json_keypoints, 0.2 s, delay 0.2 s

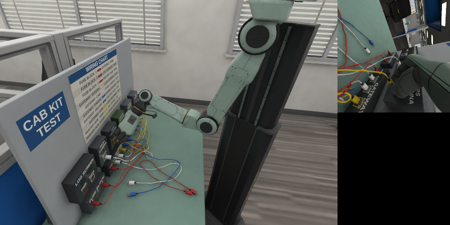R 429 -414 178, 37 -43 -82, 75 66 0, 2, tips 20 42 148, 21 71 151, 8 55 75, -14 52 67. Base. Camera 741 291 816, -58 -62 -53, -75 66 4
{"arm": {"points": [383.6, -362.2, 276.8, 420.4, -421.1, 178.3, 436.7, -406.9, 178.3], "thumb": [20.0, 42.3, 148.2], "index": [21.1, 71.4, 150.9], "middle": [8.4, 54.5, 75.0], "ring": [-14.3, 52.3, 67.0]}, "base": [0.0, 0.0, 0.000]}

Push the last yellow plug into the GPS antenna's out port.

{"arm": {"points": [386.9, -366.7, 276.8, 424.4, -425.1, 178.3, 439.5, -412.0, 178.4], "thumb": [23.3, 65.3, 139.2], "index": [25.2, 46.4, 140.9], "middle": [8.3, 54.1, 74.4], "ring": [-14.3, 52.3, 67.1]}, "base": [0.1, 0.0, 0.000]}
